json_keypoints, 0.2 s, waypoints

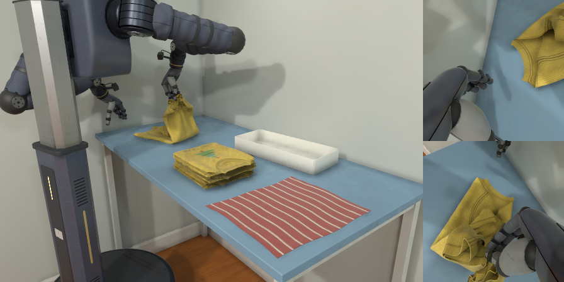R 411 -35 185, -2 -35 -94, 4 94 -35, 0, tips 15 44 122, 16 57 126, 3 53 124, -12 49 121, -28 51 109. L 286 219 83, 0 0 -100, -98 -21 0, 96, tips 15 12 123, 21 -106 124, 4 -106 125, -13 -107 122, -28 -104 102. Base. Camera -649 -1007 442, 77 56 -30, 58 -81 -2
{"right": {"points": [412.8, 7.5, 297.2, 410.3, -43.9, 188.3, 411.1, -25.2, 181.3], "thumb": [15.2, 44.2, 122.0], "index": [16.5, 56.7, 125.6], "middle": [3.4, 53.3, 123.8], "ring": [-12.5, 49.2, 121.4], "little": [-27.8, 51.3, 109.2]}, "left": {"points": [286.0, 219.2, 202.7, 229.3, 207.1, 82.7, 342.7, 231.9, 82.8], "thumb": [15.1, 11.9, 122.9], "index": [21.3, -105.9, 123.9], "middle": [4.0, -105.9, 125.4], "ring": [-12.7, -107.0, 121.9], "little": [-28.2, -104.2, 102.3]}, "base": [0.0, 0.0, 0.000]}

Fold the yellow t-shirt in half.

{"right": {"points": [414.0, 40.6, 293.5, 411.9, -14.9, 186.6, 412.7, 3.5, 178.9], "thumb": [18.7, 66.8, 110.7], "index": [19.3, 37.7, 117.8], "middle": [4.3, 47.0, 121.0], "ring": [-12.5, 49.1, 121.4], "little": [-27.7, 51.2, 109.2]}, "left": {"points": [286.2, 219.9, 202.4, 229.5, 207.7, 82.4, 342.8, 232.5, 82.5], "thumb": [14.9, 12.0, 122.8], "index": [21.3, -105.3, 124.1], "middle": [4.1, -105.4, 125.3], "ring": [-12.6, -106.5, 122.0], "little": [-27.7, -104.4, 101.9]}, "base": [0.0, 0.0, 0.001]}
